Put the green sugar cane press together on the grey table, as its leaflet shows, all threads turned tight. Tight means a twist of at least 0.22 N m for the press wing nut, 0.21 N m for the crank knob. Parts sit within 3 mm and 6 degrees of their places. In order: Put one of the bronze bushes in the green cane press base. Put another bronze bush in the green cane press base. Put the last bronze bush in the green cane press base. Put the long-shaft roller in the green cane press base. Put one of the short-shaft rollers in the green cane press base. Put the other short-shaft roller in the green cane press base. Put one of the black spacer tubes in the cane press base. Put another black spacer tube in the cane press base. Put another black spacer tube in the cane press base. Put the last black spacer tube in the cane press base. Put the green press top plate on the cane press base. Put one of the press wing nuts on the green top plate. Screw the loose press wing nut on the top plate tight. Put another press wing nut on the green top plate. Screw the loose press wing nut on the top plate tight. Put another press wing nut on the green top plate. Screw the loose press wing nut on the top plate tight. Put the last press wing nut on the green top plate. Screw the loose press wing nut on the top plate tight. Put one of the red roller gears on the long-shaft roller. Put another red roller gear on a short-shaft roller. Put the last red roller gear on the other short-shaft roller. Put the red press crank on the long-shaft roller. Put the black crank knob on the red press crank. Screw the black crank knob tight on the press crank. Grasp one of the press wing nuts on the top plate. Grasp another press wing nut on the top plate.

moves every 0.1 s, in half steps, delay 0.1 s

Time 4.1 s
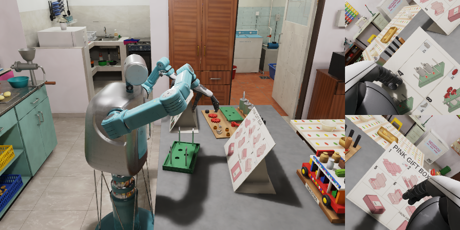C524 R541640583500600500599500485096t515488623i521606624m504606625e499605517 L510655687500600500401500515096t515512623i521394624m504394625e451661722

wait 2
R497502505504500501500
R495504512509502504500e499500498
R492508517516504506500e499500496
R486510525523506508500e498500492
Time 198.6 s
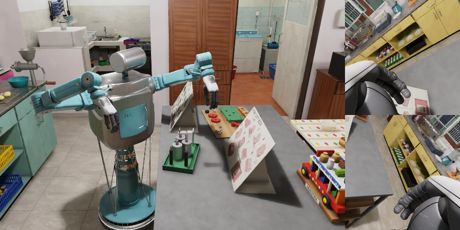C524 R431635520500600500564500423027t515526624i524568626m507568625e349617549 L543625559500600500463500593030t515476625i524431625m507431625e528610646

B466519490
B461521488
B457524487
B454526486
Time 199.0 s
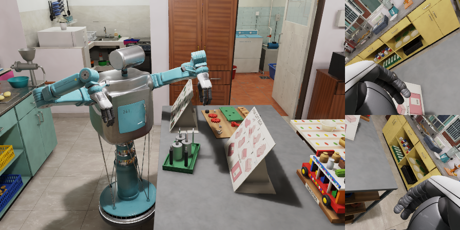C524 R423635536500600500561500421027t515526624i524568626m507568625e342617568 L537625572500600500466500594030t515476625i524431625m507431625e524610660

B451527485
B447529484
B445531483
B443532482
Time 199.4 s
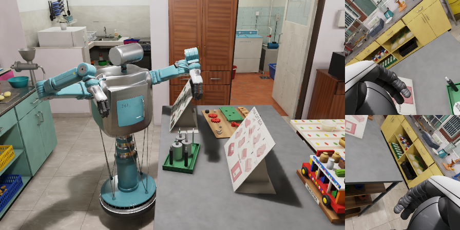C524 R412635561500600500558500418027t515526624i524568626m507568625e333617597 L527625592500600500471500596030t515476625i524431625m507431625e519610679

B441533481
B439534481
B438535481
L501500502 B438535481
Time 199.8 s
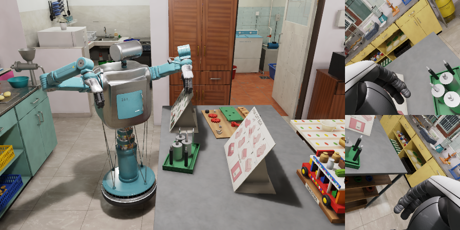C524 R401635591500600500553500415027t515526624i524568626m507568625e324617631 L517625615500600500476500597030t515476625i524431625m507431625e514610703

B438535481
B439534481
B439534481
B440534482
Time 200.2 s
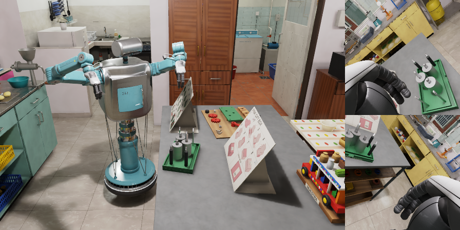C524 R391635624500600500548500412027t515526624i524568626m507568625e316617669 L509625641500600500482500598030t515476625i524431625m507431625e511610729

B442533482
B444531483
B446530483
B449528484
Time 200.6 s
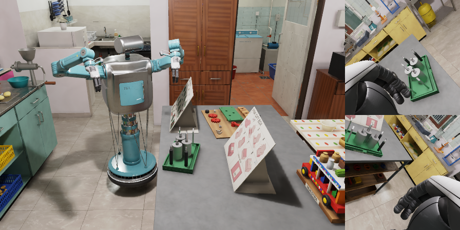C524 R383635655500600500543500410027t515526624i524568626m507568625e312617704 L502625666500600500488500599030t515476625i524431625m507431625e509610753

B452526485
B455525487
B459523488
B464520489
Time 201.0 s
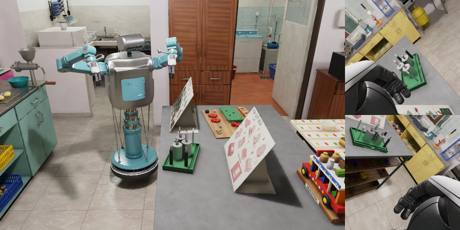C524 R378635682500600500538500408027t515526624i524568626m507568625e309617733 L497625686500600500492500600030t515476625i524431625m507431625e508610773

B468517490
B473515491
B477513493
B482510495
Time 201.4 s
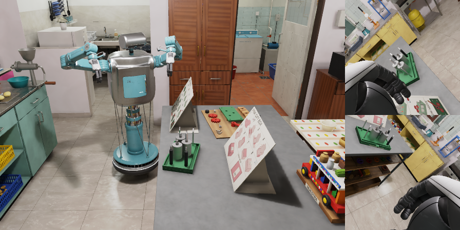C524 R376635699500600500535500406027t515526624i524568626m507568625e308617753 L495625700500600500496500600030t515476625i524431625m507431625e509610787

B487507496
B493504497
hold
hold
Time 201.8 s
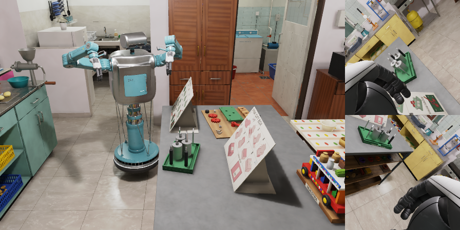C524 R375635707500600500534500406027t515526624i524568626m507568625e308617761 L494625706500600500497500600030t515476625i524431625m507431625e509610792

hold
hold
hold
B500501500
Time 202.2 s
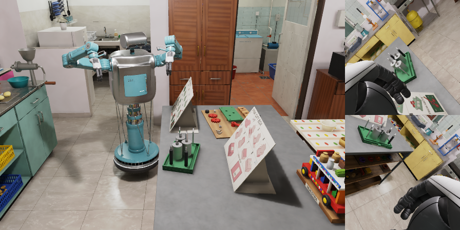C524 R375635706500600500534500406027t515526624i524568626m507568625e308617761 L494625706500600500497500600030t515476625i524431625m507431625e509610792

B501505499
B502511497
B504516496
B505521496
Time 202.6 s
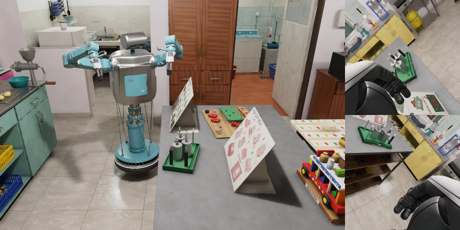C524 R376635707500600500534500406027t515526624i524568626m507568625e310617762 L495625705500600500497500600030t515476625i524431625m507431625e511610792

B505526494
B506530493
B508535492
B509539491
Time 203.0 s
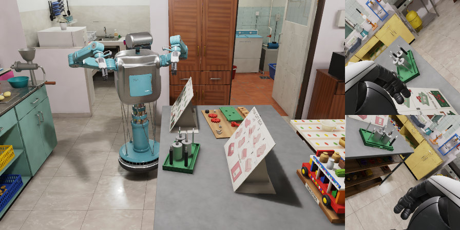C524 R385635709500600500532500405027t515526624i524568626m507568625e319617765 L504625706500600500499500600030t515476625i524431625m507431625e521610792

B510543490
B511547489
B511551488
B512555488
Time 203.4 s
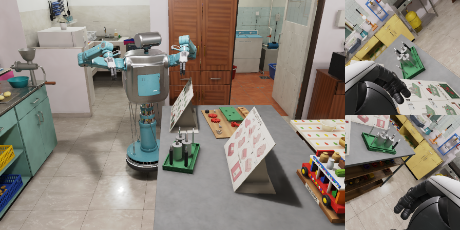C524 R400635712500600500529500404027t515526624i524568626m507568625e336617770 L519625705500600500502500600030t515476625i524431625m507431625e539610791

B513558487
B514560486
B514563486
B515565485
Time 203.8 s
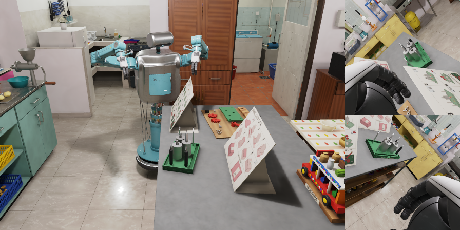C524 R421635716500600500525500403027t515526624i524568626m507568625e359617777 L540625704500600500506500600030t515476625i524431625m507431625e563610789

B515567485
B515568485
B516569484
B516570484
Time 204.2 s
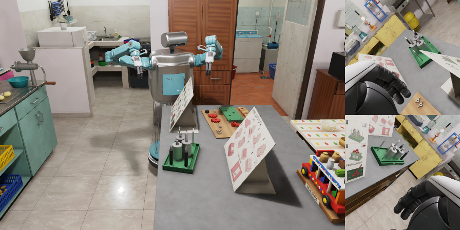C524 R445635719500600500521500402027t515526624i524568626m507568625e387617783 L563625702500600500511500599030t515476625i524431625m507431625e590610785

B516570484
B516570484
B516570484
B516569484
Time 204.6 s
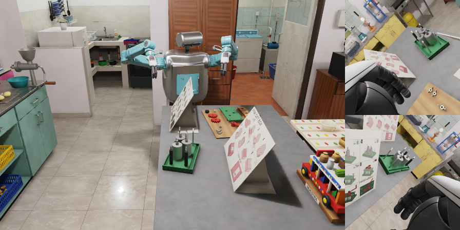C524 R471635721500600500516500401027t515526624i524568626m507568625e415617788 L588625698500600500516500599030t515476625i524431625m507431625e619610780

B516567484
B515566485
B515564485
B514562486
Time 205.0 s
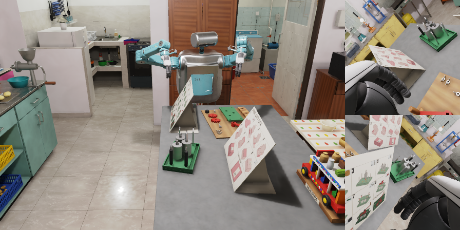C524 R495635722500600500511500401027t515526624i524568626m507568625e443617791 L611625693500600500521500598030t515476625i524431625m507431625e646610773

B513560487
B513557487
B512553487
B511550488
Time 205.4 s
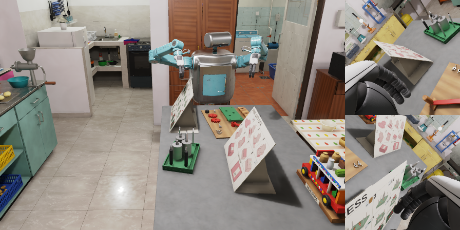C524 R518635721500600500507500400027t515526624i524568626m507568625e468617793 L632625687500600500525500597030t515476625i524431625m507431625e670610766

B510546490
B510542491
B509538491
B507533492
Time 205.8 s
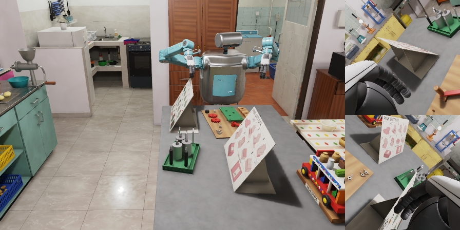C524 R535635721500600500503500400027t515526624i524568626m507568625e488617794 L648625683500600500528500596030t515476625i524431625m507431625e689610760

B506529494
B505524495
B504519495
B503514496
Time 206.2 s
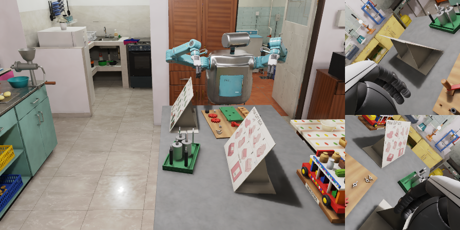C524 R545635720500600500501500400027t515526624i524568626m507568625e500617794 L658625679500600500530500595030t515476625i524431625m507431625e700610756

B502509498
hold
hold
hold
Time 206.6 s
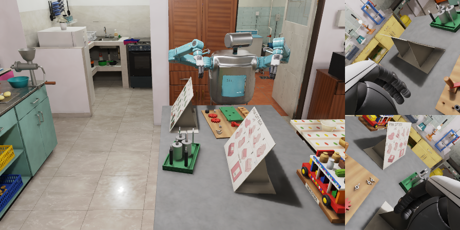C524 R549635719500600500500500400027t515526624i524568626m507568625e504617794 L661625678500600500531500595030t515476625i524431625m507431625e704610755

hold
hold
hold
hold
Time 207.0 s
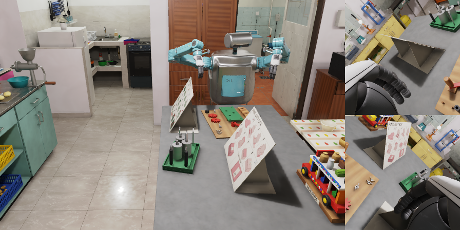C524 R549635719500600500500500400027t515526624i524568626m507568625e504617794 L660625678500600500531500595030t515476625i524431625m507431625e704610755

L495516497
L490536494500502500500
L485558492
L481574491500504500500
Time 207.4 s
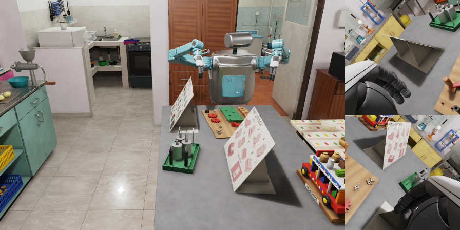C524 R548635719500600500500500400027t515526624i524568626m507568625e504617794 L659629678500600500531500595030t515476625i524431625m507431625e705612754

L474590489500506500500
L471600485500506500500
L470606483500504500500e499552490
L469606486501504502500e495548491
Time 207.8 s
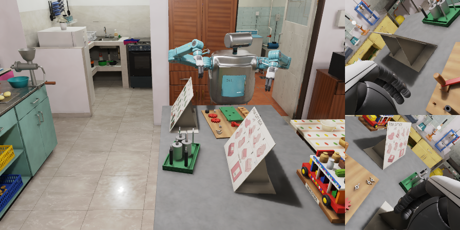C524 R549635719500600500500500400027t515526624i524568626m507568625e504617794 L654647675500600500535500594030t515476625i524431625m507431625e706622751

L471604485501506502500
L472600487500506500500
L476586488500504500500
L483568490500502500500
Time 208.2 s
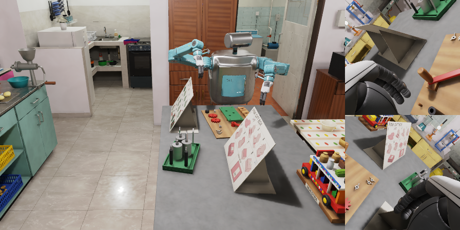C524 R549635719500600500500500400027t515526624i524568626m507568625e504617794 L648670672500600500538500592030t515476625i524431625m507431625e703633749

L488546493500502500500
L493528496
L496514499
hold
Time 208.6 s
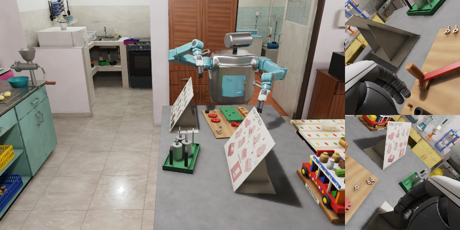C524 R549635719500600500500500400027t515526624i524568626m507568625e504617794 L645681670500600501540499592030t515476625i524431625m507431625e700639749

hold
hold
L499516498
L501534496498502501500
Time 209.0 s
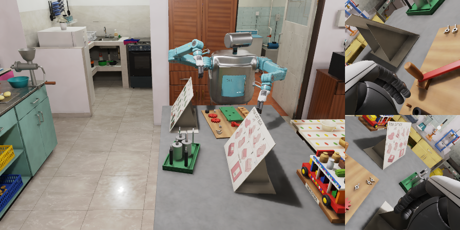C524 R549635719500600500500500400027t515526624i524568626m507568625e504617794 L645682670500600500540500592030t515476625i524431625m507431625e700639749

L501540496
L501532498500500500500
L498524501
L498516501
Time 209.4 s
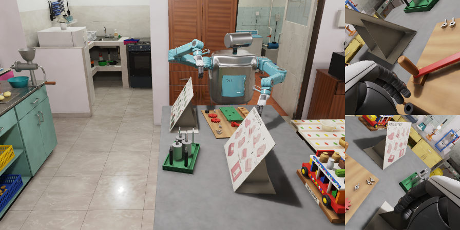C524 R549635719500600500500500400027t515526624i524568626m507568625e504617794 L645690670500600500540500592030t515476625i524431625m507431625e700643749

L500510500
hold
hold
L500500500t500495500i500503500m500502501
Lt500493500i500505500m500504501
